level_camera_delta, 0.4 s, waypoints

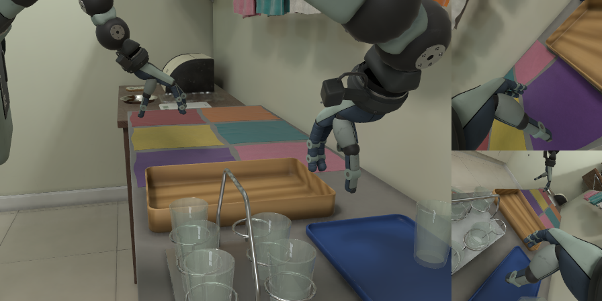R 139 191 521, 0 100 0, -31 0 95, 66, tips 13 0 104, 20 79 105, 5 79 106, -8 34 55. L -147 204 971, 0 100 0, -91 0 -40, 81, tips 13 10 103, 18 -89 104, 3 -89 105, -11 -90 102. Base. Camera 342, 0 29 96, 100 0 0

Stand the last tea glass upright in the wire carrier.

R568501511500551499500t500500500i500500500m500500500r500500500 L500500500500500500500 B500500500
